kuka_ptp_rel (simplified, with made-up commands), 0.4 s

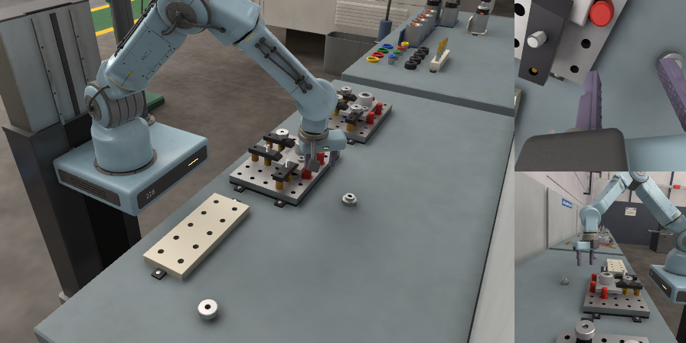R joints 11 42 36 105 -30 50 -112, 534 153 98, -10 18 -98, 77 63 4, 50. Torso joints 504. Base. Camera 871 -672 667, -42 72 -56, 86 51 0

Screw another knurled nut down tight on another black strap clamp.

PTP_REL {A1 2.92, A2 13.72, A3 3.15, A4 -16.15, A5 8.19, A6 6.32, A7 -0.93}
